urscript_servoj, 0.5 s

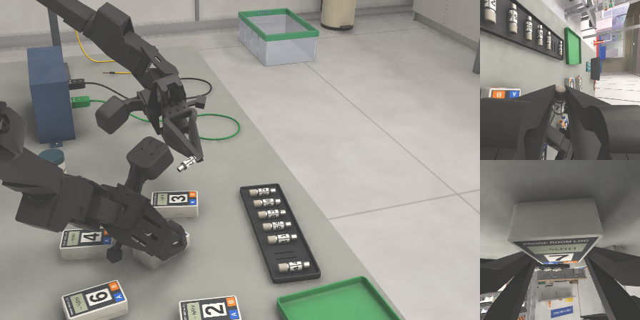R joints 61 27 108 -81 27 107, 389 -58 18, 67 30 -68, -40 91 0, 48. L joints 37 31 90 83 39 152, 455 11 106, 13 -88 -47, -15 -48 86, 10. Camera 193 -730 561, 36 78 -51, 91 -40 2
servoj([1.0704, 0.4667, 1.8892, -1.4119, 0.4684, 1.8732]) # right
rq_move(68) # right
servoj([0.6502, 0.5411, 1.5648, 1.4435, 0.6754, 2.6570]) # left
rq_move(214) # left

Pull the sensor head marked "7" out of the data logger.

servoj([1.0697, 0.4691, 1.8908, -1.3964, 0.4684, 1.8509]) # right
rq_move(39) # right
servoj([0.6517, 0.5509, 1.5498, 1.4378, 0.6788, 2.6548]) # left
rq_move(253) # left
